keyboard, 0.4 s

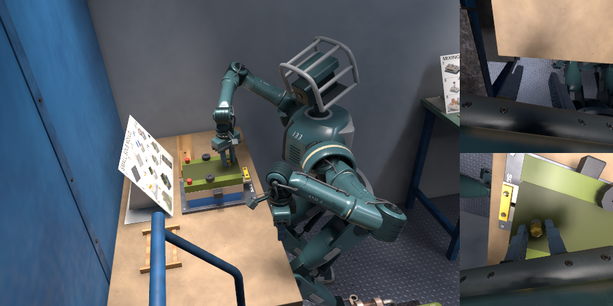R -77 867 1242, 2 100 0, -78 1 -62, 29. L 84 834 814, 0 100 0, 0 0 100, 42. Base. Camera 1818, -5 55 83, 100 8 0

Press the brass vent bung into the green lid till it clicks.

R> a1 r15 s1
